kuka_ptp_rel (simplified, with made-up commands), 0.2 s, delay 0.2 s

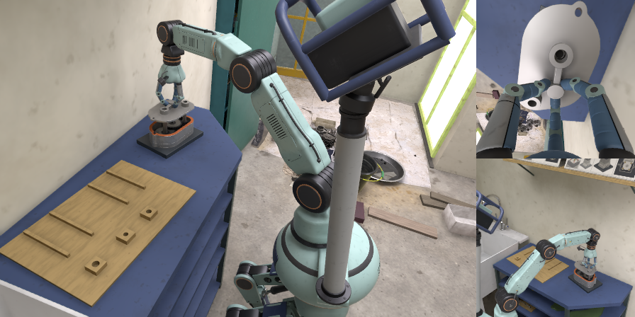R joints 29 31 53 7 87 0, 521 -267 1013, -1 3 -100, 87 -49 -2, 19, tips 0 -17 146, 15 9 146, -16 9 146. Torso joints 153. Base. Camera 86 788 1607, 12 -80 -59, -97 -23 11

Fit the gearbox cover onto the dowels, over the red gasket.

PTP_REL {A1 -0.01, A2 0.13, A3 0.39, A4 0.00, A5 -0.50, A6 -0.05}
GRIP(4.5)
